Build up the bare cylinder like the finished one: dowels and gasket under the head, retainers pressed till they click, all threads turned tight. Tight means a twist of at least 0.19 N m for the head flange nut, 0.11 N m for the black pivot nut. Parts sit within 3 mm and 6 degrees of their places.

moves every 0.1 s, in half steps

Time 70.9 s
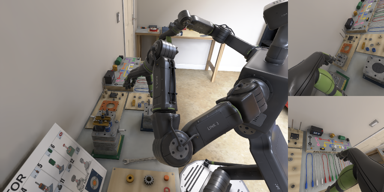C534 R535585510500600500424500565096t515488623i521606624m504606625r487607622l472604602e624562517 L501593402500600500575500434096t515512623i521394624m504394625r487393622l472396602e522591325

R503498501 L503498501
Rm500498500
Ri498500500m500481499r500489501l500498501
Ri496500500m500456485r500458494l502476507
Ri495500500m502444462r502436467l506446496
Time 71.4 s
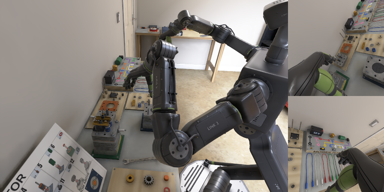C534 R535585510500600500424500565087t515488623i518605624m504573618r487578620l473590608e624562517 L500593402501600500575500434096t515512623i521394624m504394625r487393622l472396602e522591325

Rm502458456r503448447l507438468
Ri498500500m502481468r502475456l504462454
Rr501496479l502488462
Rm500499494r500500495l500500484
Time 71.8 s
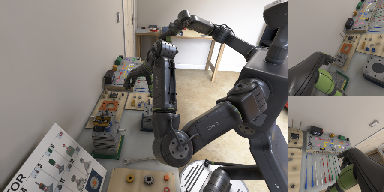C534 R535585510500600500424500565072t515488623i516605624m506543578r490539571l478539563e624562517 L500593402501600500575500434096t515512623i521394624m504394625r487393622l472396602e522591325

Rt500501500i500499500m500500495r500501495l501500494
Rt500511501i499489501
Rt500514501i500488501
Rt500514499i500485495
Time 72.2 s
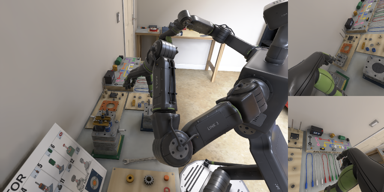C534 R535585510500600500424500565054t515499624i515594625m506543574r490540567l479539559e624562517 L500593402501600500575500434096t515512623i521394624m504394625r487393622l472396602e522591325

Rt500511493i500487488
Rt500513485i500486483
Rt501511485i501489488
Rt501511489i501490494
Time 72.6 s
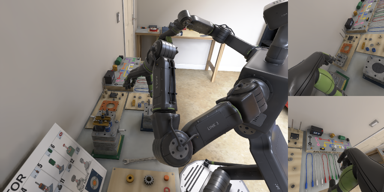C534 R535585510500600500424500565030t516515610i516576608m506543574r490540567l479539559e624562517 L500593402501600500575500434096t515512623i521394624m504394625r487393622l472396602e522591325

Rt501512495i501490499
Rt501511498i501496499
Rt501508498i501495498m500500499r500501498l500500499
Rt500500499i501495500m500500501r500500499l500500501
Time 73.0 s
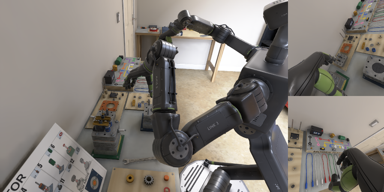C534 R535585510500600500424500565014t517527606i517568607m506543574r490540566l479539559e624562517 L500593402501600500575500434096t515512623i521394624m504394625r487393622l472396602e522591325

Rt500504500i500496501l500500501
Rt500500501i500496501m500500501r500500501l500500501
Rt500502500
Rt500502500
Rt501506497i502492496m500500498r500500499l500500499
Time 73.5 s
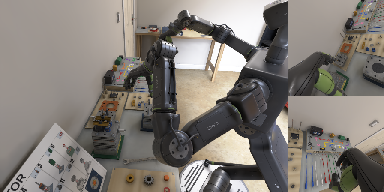C534 R535585510500600500424500565010t517528606i518564608m506543575r490540566l479539560e624562517 L500593402501600500575500434096t515512623i521394624m504394625r487393622l472396602e522591325

Rt502514494i503486493m500500497r500500497l501500497
Rt500503499i500497499m500501500r500500499l500500499
Rt499496502i498506503r500500501l500500501
Rt499493504m500500502
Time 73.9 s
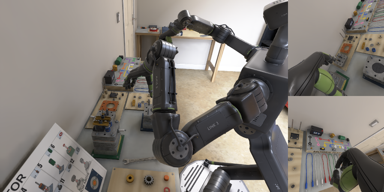C534 R535585510500600500424500565001t518535604i519558606m506544573r490540565l478539559e624562517 L500593402501600500575500434096t515512623i521394624m504394625r487393622l472396602e522591325

hold
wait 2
Ri500501500
R506496499
R507496500
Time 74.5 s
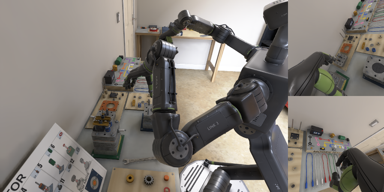C534 R535585510500600500424500565008t517531607i518564608m506543574r490540566l478539560e624562517 L500593402501600500575500434096t515512623i521394624m504394625r487393622l472396602e522591325

hold
hold
hold
R503492501 L504492500
R503478501e499482498 L504478500e498482501
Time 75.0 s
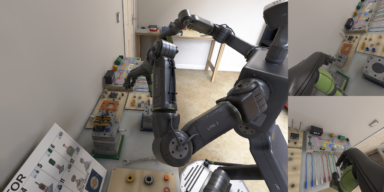C534 R535584510500600500424500565008t517531607i518564608m506543574r490540566l478539560e624561517 L501592402501600500575500434096t515512623i521394624m504394625r487393622l472396602e522591325

R504462500e499466498 L503462501e498468504
R504452500e497458499 L503450501e497462507
R503452501e497458499 L503450501e499460506
R503454501e497456499 L503454501e500456500
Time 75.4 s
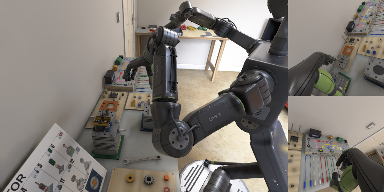C534 R535574510500600500424500565008t517531607i518564608m506543574r490540566l478539560e624553517 L500582402501600501575500434096t515512623i521394624m504394625r487393622l472396602e522583327

R502460499e500458500 L503460501e502456496
R503472498e501468502 L504472500e505462490
R504486500 L504484500
L504496500
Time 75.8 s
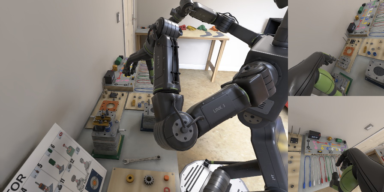C534 R535570510500600500424500565008t517531607i518564608m506543574r490540566l478539560e624546517 L501577402501600500575500434096t515512623i521394624m504394625r487393622l472396602e522575325

hold
hold
hold
B500500501
B501499505
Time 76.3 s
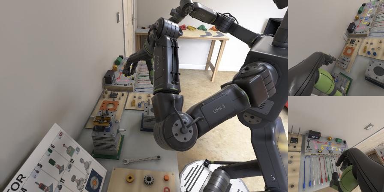C534 R535569510500600500424500565008t517531607i518564608m506543574r490540566l478539560e624546517 L501577402501600500575500434096t515512623i521394624m504394625r487393622l472396602e522575325

B504497514
B507495524
B509493533
B511491540
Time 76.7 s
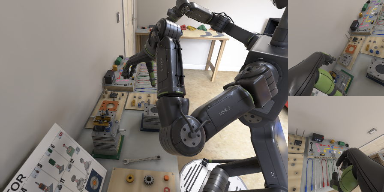C534 R528569506500600500420500560008t517531607i518564608m506543574r490540566l478539560e616546519 L500577396501600501580500439096t515512623i521394624m504394625r487393622l472396602e527575321

B514489549
B516488556
B518486563
B519486568
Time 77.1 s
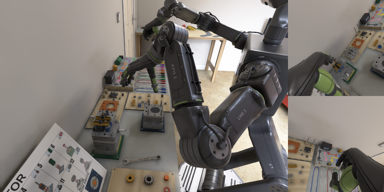C534 R510569496500600500411500546008t517531607i518564608m506543574r490540566l478539560e595546523 L501577383500600501588500453096t515512623i521394624m504394625r487393622l472396602e539575313

B521485573
B522484576
B523483579
B523484580
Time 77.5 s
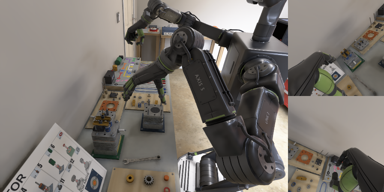C534 R487569476500600500403500524008t517531607i518564608m506543574r490540566l478539560e564546522 L505577364500600501597500475096t515512623i521394624m504394625r487393622l472396602e559575305

B523484580
B523484581
B523484578
B522484574
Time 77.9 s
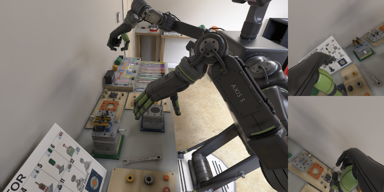C534 R470569450500600500400500500008t517531607i518564608m506543574r490540566l478539560e533546513 L514577346500600501600500499096t515512623i521394624m504394625r487393622l472396602e581575302

B520485570
B519486567
B517488560
B514489553
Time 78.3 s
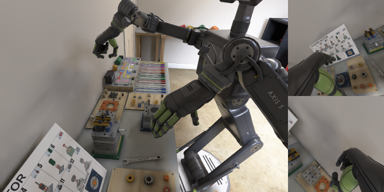C534 R460569426500600500402500479008t517531607i518564608m506543574r490540566l478539560e509546501 L525577333500600501598500520096t515512623i521394624m504394625r487393622l472396602e599575303

B512490545
B510492537
B508494529
B506496520
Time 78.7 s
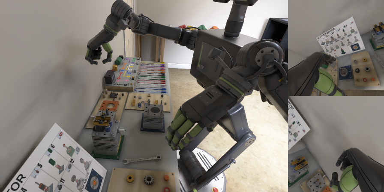C534 R457569412500600500405500468008t517531607i518564608m506543574r490540566l478539560e497546491 L532577326500600501595500531096t515512623i521394624m504394625r487393622l472396602e610575306

B503497511
hold
hold
hold
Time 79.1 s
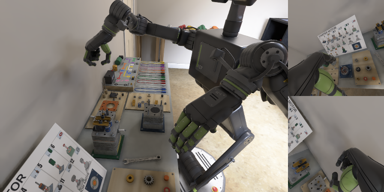C534 R457569409500600500406500466008t517531607i518564608m506543574r490540566l478539560e495546490 L534577325500600501594500533096t515512623i521394624m504394625r487393622l472396602e611575306

hold
hold
E498501
E481511
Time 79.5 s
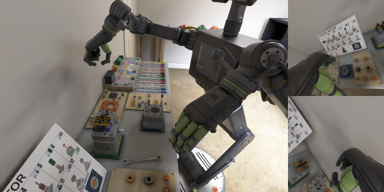C534 R457569409500600500406500466008t517531607i518564608m506543574r490540566l478539560e495546490 L534577325500600501594500533096t515512623i521394624m504394625r487393622l472396602e611575306

E452527
E419546
E397559
E391562
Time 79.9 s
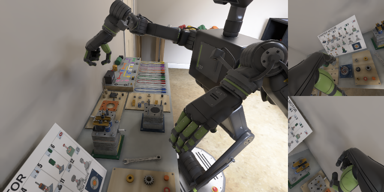C534 R457569409500600500406500466008t517531607i518564608m506543574r490540566l478539560e495546490 L534577325500600501594500533096t515512623i521394624m504394625r487393622l472396602e611575306

E405554
E436536
hold
hold
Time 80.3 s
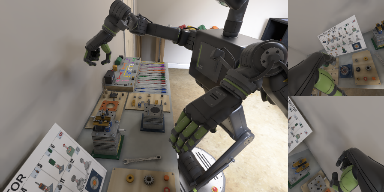C534 R457569409500600500406500466008t517531607i518564608m506543574r490540566l478539560e495546490 L534577325500600501594500533096t515512623i521394624m504394625r487393622l472396602e611575306

hold
hold
hold
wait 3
R504500501498498498500
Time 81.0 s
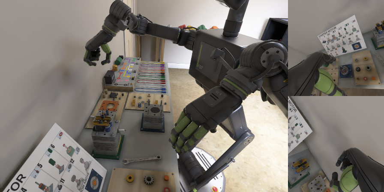C534 R457569409500600500406500466008t517531607i518564608m506543574r490540566l478539560e495546490 L534577325500600501594500533096t515512623i521394624m504394625r487393622l472396602e611575306

R510502499495496495500
R514504496493496493500e501500506
R517508492491494491500e501498510
R521508489488492487500e499504508
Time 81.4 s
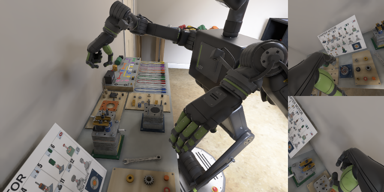C534 R460571407506600495408504462008t517531607i518564608m506543574r490540566l478539560e495546491 L534577325500600501594500533096t515512623i521394624m504394625r487393622l472396602e611575306

R526508486486492484500e499506510
R532510486481492480500e500506514
R536508485479490479500e500506518
R540504483477490475500e500508518
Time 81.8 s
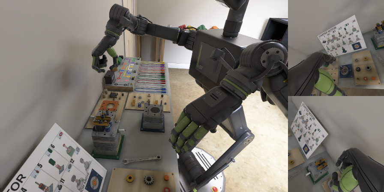C534 R468573402522596482412512454008t517531607i518564608m506543574r490540566l478539560e495548495 L534577325500600501594500533096t515512623i521394624m504394625r487393622l472396602e611575306

R546502482474490471500e501508520
R550498481472492467500e501510522
R552490481469494466500e501510524
R552482483465496462500e501512526
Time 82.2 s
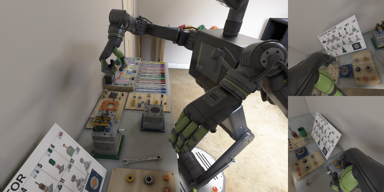C534 R480572397546581464419522446008t517531607i518564608m506543574r490540566l478539560e496549500 L534577325500600501594500533096t515512623i521394624m504394625r487393622l472396602e611575306

R553472485462496459500e504510532
R549464488462500455500e504512528
R541454493462504453500e504514528
R534446496459508449500e506514533
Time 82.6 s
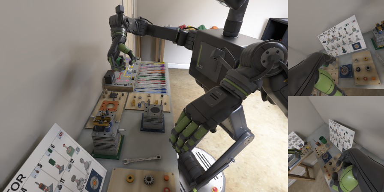C534 R490562393568548445428532439008t517531607i518564608m506543574r490540566l478539560e497552507 L534577325500600501594500533096t515512623i521394624m504394625r487393622l472396602e611575306

R522440501459512445500e509512537
R507436507458516441500e509514535
R492434513460520439500e511512537
R474436519461524434500e510514533
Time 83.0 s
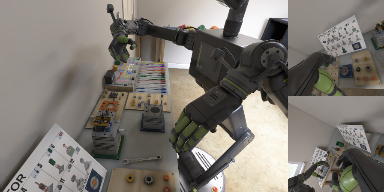C534 R491547394569496428436544436008t517531607i518564608m506543574r490540566l478539560e499554515 L534577325500600501594500533096t515512623i521394624m504394625r487393622l472396602e611575306

R457442528463528432500e513516537
R442452536467534430500e515514538
R427468544470536427500e515518536
R414484552472540427500e517514536
